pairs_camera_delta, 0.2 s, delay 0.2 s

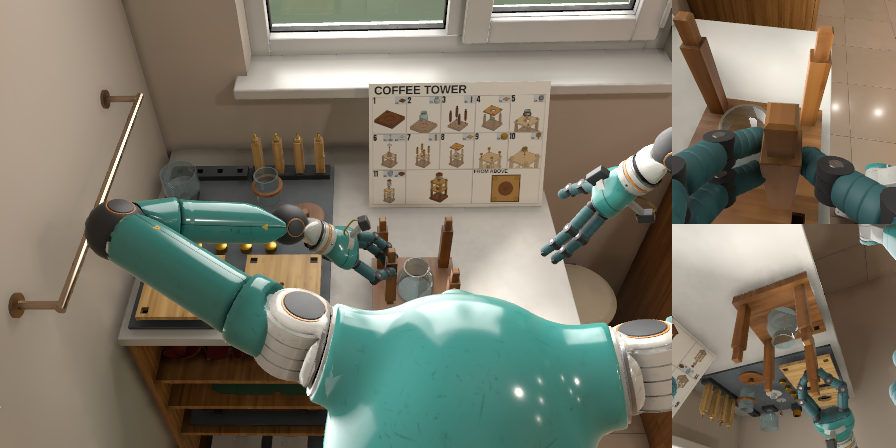R 384 -4 1124, -48 44 76, -35 70 -62, 126, tips 0 -75 146, 12 74 147, -12 74 147. L 103 81 1282, 80 34 49, 9 74 -66, 15, tips 0 15 144, 12 -17 146, -12 -17 146. Base. Camera 1971, -4 -68 -74

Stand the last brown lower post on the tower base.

R: position x=+0 y=+0 z=+0 | L: position x=+19 y=+20 z=-10 rotation rx=+0.1 ry=+3.9 rz=+2.8 grip=-15 thumb thumb_x=+0 thumb_y=-28 thumb_z=-15 index index_x=+0 index_y=+25 index_z=-11 middle middle_x=+0 middle_y=+25 middle_z=-12 | base forward=+0 left=+0 turn_left=+0.0
